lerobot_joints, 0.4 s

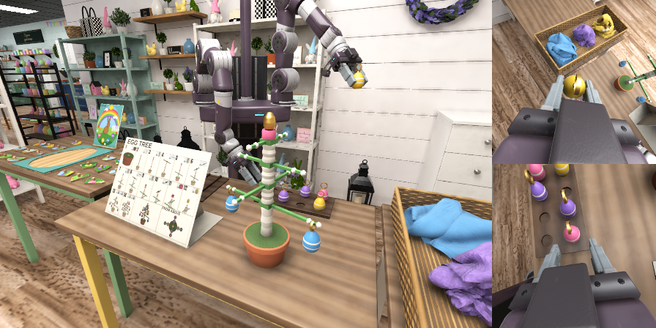R joints -26 40 57 89 -37 -45 -6, 357 61 845, 26 60 -76, 92 -38 1, 57. L joints 48 -5 -6 145 -92 -17 76, 353 412 1224, 68 30 -67, 41 -91 0, 40. Torso joints 795. Base. Camera 1261 77 1269, -93 -6 -36, -6 100 -1
{"right_j1.pos": -25.9, "right_j2.pos": 39.8, "right_j3.pos": 56.7, "right_j4.pos": 88.7, "right_j5.pos": -37.4, "right_j6.pos": -44.5, "right_j7.pos": -5.7, "right_grip.pos": 60, "left_j1.pos": 47.8, "left_j2.pos": -4.6, "left_j3.pos": -6.3, "left_j4.pos": 145.1, "left_j5.pos": -92.0, "left_j6.pos": -17.5, "left_j7.pos": 75.8, "left_grip.pos": 42, "t1.pos": 795.4, "forward.pos": 0.0, "left.pos": 0.0, "turn_left.pos": 0.0}

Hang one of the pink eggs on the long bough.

{"right_j1.pos": -30.4, "right_j2.pos": 48.1, "right_j3.pos": 54.5, "right_j4.pos": 80.4, "right_j5.pos": -34.5, "right_j6.pos": -42.9, "right_j7.pos": -3.5, "right_grip.pos": 60, "left_j1.pos": 47.8, "left_j2.pos": -4.6, "left_j3.pos": -6.3, "left_j4.pos": 145.1, "left_j5.pos": -92.0, "left_j6.pos": -17.5, "left_j7.pos": 75.8, "left_grip.pos": 32, "t1.pos": 795.4, "forward.pos": 0.0, "left.pos": 0.0, "turn_left.pos": 0.0}
